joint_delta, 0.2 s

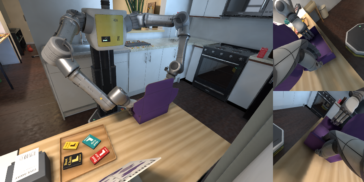R joints 68 40 -110 73 -29 29 86, 581 -76 825, -1 1 -100, -4 100 1, 3, tips 19 52 132, 25 72 134, 6 71 134, -11 70 131. L joints 88 47 -135 88 -8 21 75, 584 171 885, 1 16 -99, 1 99 16, 22, tips 17 -40 133, 25 -77 135, 7 -79 134, -11 -77 131. Torso joints 829. Base. Camera 1098 -416 1397, -69 49 -53, 55 83 5

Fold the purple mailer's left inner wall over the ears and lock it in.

R497490496488500498502497t502523488i499487496m500493497r500496499 L490549524498540563510535t496523501i500486501m500486502r500488500 T499 B500500500
